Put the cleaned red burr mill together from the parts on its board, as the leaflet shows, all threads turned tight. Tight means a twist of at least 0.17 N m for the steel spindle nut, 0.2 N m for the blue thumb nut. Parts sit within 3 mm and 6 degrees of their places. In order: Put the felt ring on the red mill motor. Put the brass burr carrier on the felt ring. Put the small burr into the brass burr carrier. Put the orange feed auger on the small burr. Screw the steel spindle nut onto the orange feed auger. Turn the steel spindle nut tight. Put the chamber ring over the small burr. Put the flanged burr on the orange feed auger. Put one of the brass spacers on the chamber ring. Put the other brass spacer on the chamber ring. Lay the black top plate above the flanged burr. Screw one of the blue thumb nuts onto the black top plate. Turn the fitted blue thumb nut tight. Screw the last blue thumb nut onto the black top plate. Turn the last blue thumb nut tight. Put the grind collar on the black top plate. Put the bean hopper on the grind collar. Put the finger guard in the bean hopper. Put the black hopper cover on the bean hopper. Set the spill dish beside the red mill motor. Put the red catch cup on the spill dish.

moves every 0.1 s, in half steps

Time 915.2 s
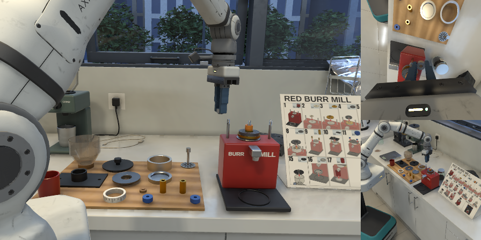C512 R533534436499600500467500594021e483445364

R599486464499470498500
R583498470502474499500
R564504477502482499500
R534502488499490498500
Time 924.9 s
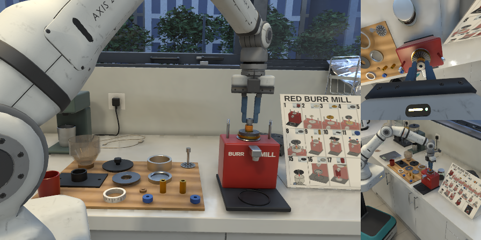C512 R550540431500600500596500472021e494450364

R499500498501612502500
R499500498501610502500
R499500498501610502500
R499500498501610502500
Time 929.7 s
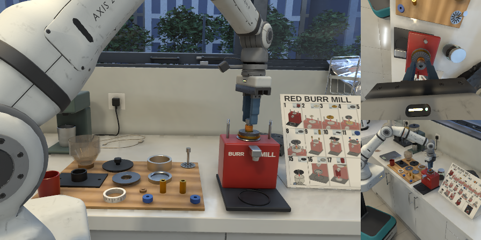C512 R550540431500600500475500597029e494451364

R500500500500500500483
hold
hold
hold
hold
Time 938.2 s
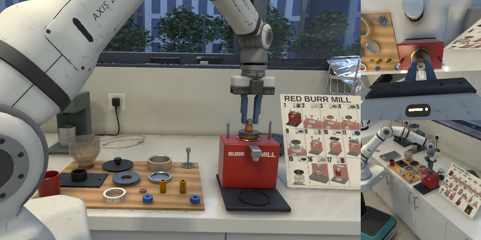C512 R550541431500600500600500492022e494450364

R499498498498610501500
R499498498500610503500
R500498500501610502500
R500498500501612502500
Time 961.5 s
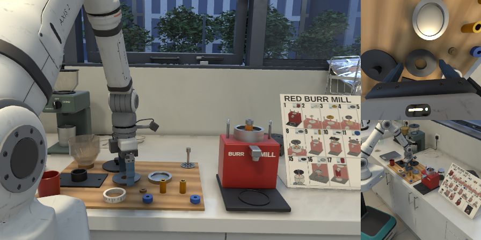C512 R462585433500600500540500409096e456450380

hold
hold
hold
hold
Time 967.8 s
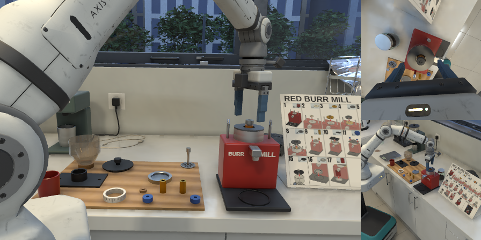C512 R548535430500600500540500408083e492448363

R429476485500508500460
R411504479500510500460
R404522476500510500464
R406532475500510500500
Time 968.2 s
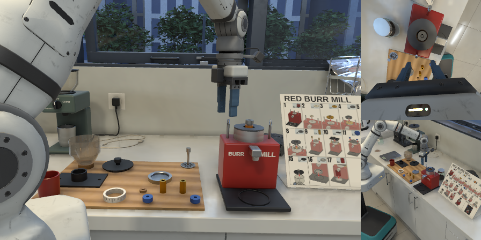C512 R530535426501600500534500406047e481439357

R407536477500512503500
R407538477500512503500
R409542478500510500500
R411546479500510500500
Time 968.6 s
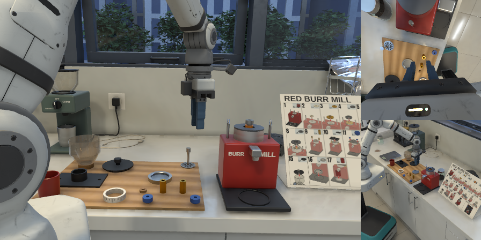C512 R510543421500600500526500403029e472435353

R421556481501512502500
R433572484500512503500
R446584487498510501500
R456586489500510500500
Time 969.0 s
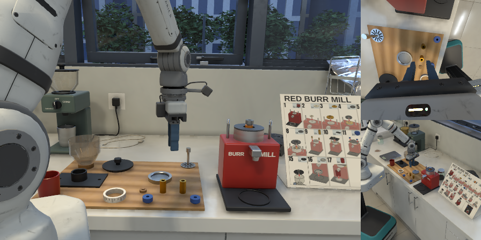C512 R495558417500600500517500402029e468436357

R465572492500508500500
R478552495501506502500
R488528497501504502500
R496508498
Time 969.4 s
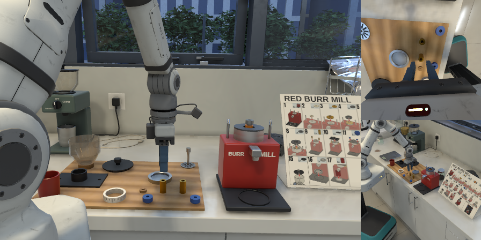C512 R490570416500600500513500401029e469439363

hold
hold
R502520499
R502540499
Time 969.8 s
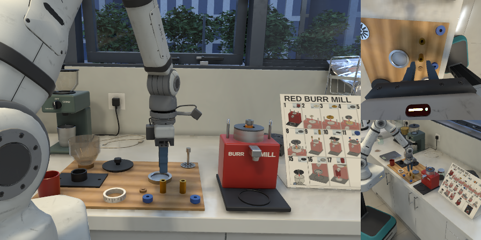C512 R490572416500600500512500401029e469440364

R500552500499500498500
R500550500
R499538498
R500524500
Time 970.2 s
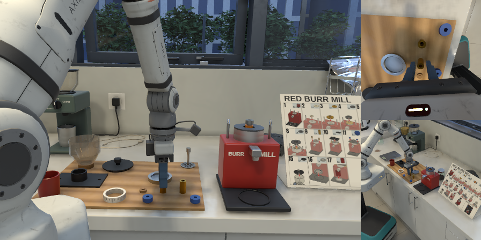C512 R490582416500600500512500401029e472445370

R500512500
hold
hold
R500498500500500500479
hold
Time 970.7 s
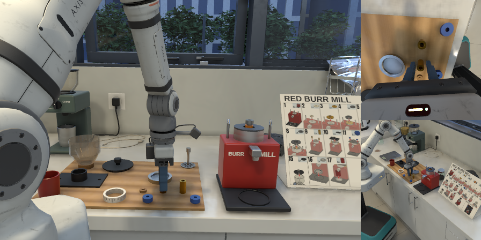C512 R490584416500600500512500401029e472446371

R500500500
hold
hold
hold
R500498500
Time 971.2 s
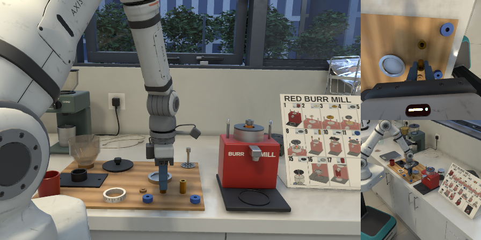C512 R490584416500600500512500401017e472446371

R500488500
R500476500
R500466500
R499464498
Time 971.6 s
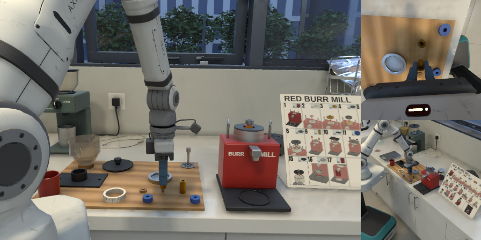C512 R490579416500600500512500401017e471444369

R500476500
hold
R501498502
hold
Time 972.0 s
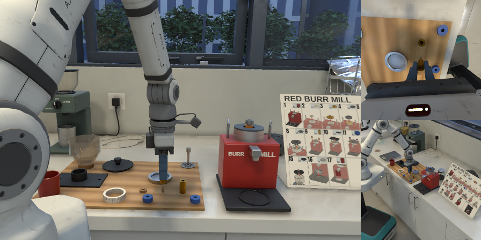C512 R490576416500600500512500401017e470442367

hold
hold
R518480506
R538460513
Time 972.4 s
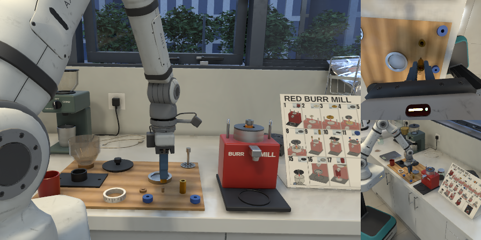C512 R491575417500600500512500401017e471442366

R557440516
R565428520
R562418520
R556414519
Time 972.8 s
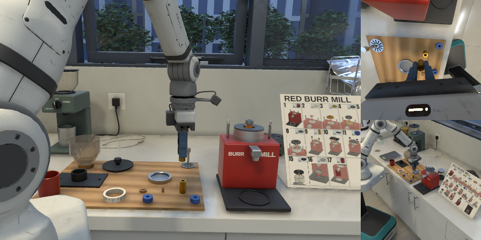C512 R504560420500600500512500401017e473439360

R551410516
R548408515
R548408515
R553414519
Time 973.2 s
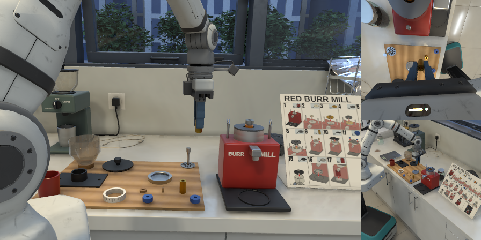C512 R515540424500600500512500401017e474436355

R570436524
R582462526
R576486524
R558500518
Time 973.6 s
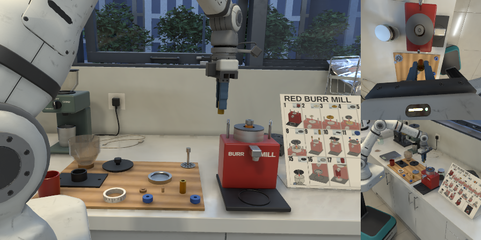C512 R531530429500600499512499401017e481440358

R530502509502500499500
hold
R500498500
hold
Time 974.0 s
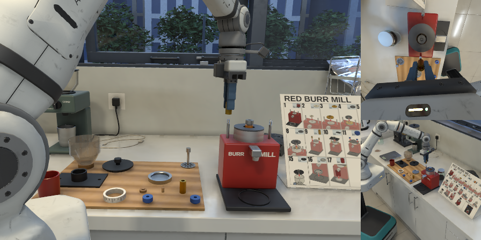C512 R535530430500600500512500401017e483442360

R500502500
R500512500
R501520502
R501522502
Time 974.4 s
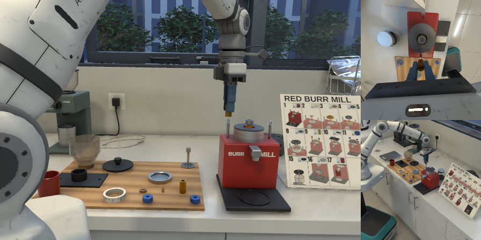C512 R535533431500600500512500401017e484443360

R500522500
R499530498
R500538500
R500544500
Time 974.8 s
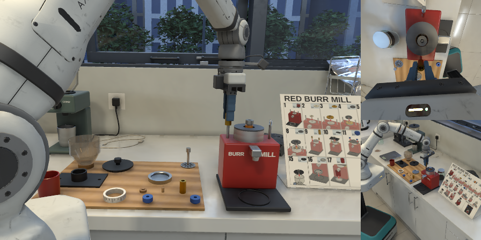C512 R535540431500600500512500401017e485444362

R500544500
R500538500
R500528500
R499514498
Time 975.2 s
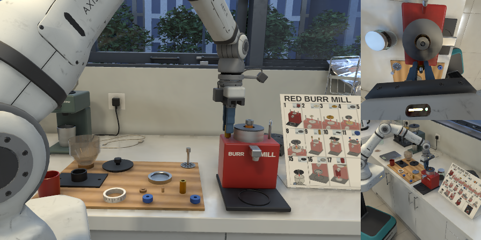C512 R535548431500600500512500401017e487447364

hold
hold
R500502500500500500510
R500502500500500500509
hold
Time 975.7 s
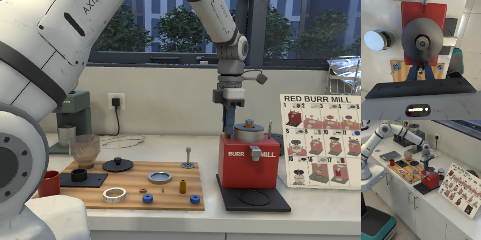C512 R535548431500600500512500401020e487447364

hold
hold
hold
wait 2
R500470500
